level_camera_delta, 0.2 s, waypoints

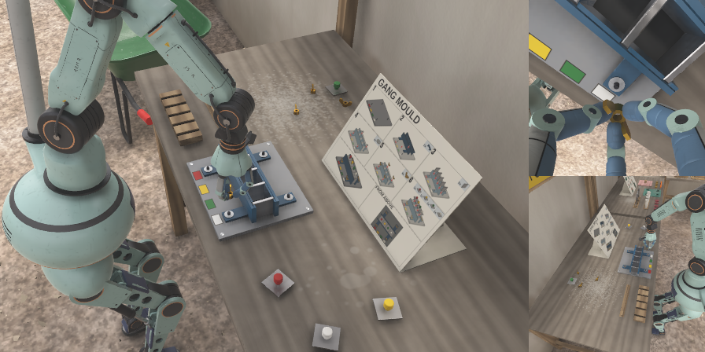R -86 973 927, -8 100 -3, 51 2 -86, 11, tips 0 -14 144, 13 7 145, -11 5 144. Base. Camera 1076, 0 70 71, 100 0 0

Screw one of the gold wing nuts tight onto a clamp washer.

R496535502500506501490t500508495i486492492m512496494
